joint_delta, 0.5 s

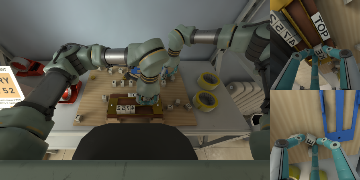R joints 99 30 -115 82 -103 84 -113, 569 -193 933, 0 0 -100, 74 -67 0, 28, tips 0 -39 147, 12 7 147, -12 7 147. L joints 81 5 -78 115 -139 129 63, 344 -51 997, -3 -2 -100, 100 -1 -3, 18, tips 0 32 146, 8 -5 147, -8 -5 147. Torso joints 398. Base. Head 0 54. Camera 100 -1 1423, 58 0 -81, 0 -100 0

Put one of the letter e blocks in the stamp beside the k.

R500500500499500500500499t500500500i500500500m499501499 L500500500500500500500520t500517499i505497500m494497500 B500500500
